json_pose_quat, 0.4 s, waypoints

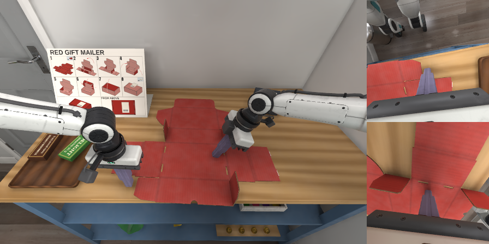R 503 -122 868, 2 34 -94, -100 0 -2, 0. L 392 176 871, 0 -1 -100, 5 100 -1, 0. Base. Head 0 44. Camera 150 1 1371, 72 0 -69, 0 -100 0
{"right": {"position": [0.503, -0.122, 0.868], "rotation": [0.128, -0.696, 0.697, 0.117], "gripper": 0.000}, "left": {"position": [0.392, 0.176, 0.871], "rotation": [0.000, 0.026, 1.000, -0.003], "gripper": 0.000}, "base": [0.000, 0.000, 0.000], "head": [0.001, 0.767]}

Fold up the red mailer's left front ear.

{"right": {"position": [0.500, -0.122, 0.858], "rotation": [0.124, -0.694, 0.698, 0.121]}, "left": {"position": [0.391, 0.158, 0.874], "rotation": [-0.001, 0.025, 1.000, -0.001]}}
